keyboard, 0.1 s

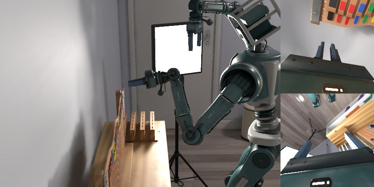R 275 423 1833, 0 100 0, -49 0 -87, 110. L -61 545 1613, -99 17 1, -1 0 -100, 21. Base. Camera 849, -1 35 94, 100 3 0

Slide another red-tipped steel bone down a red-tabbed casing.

L> a1 f9 w22
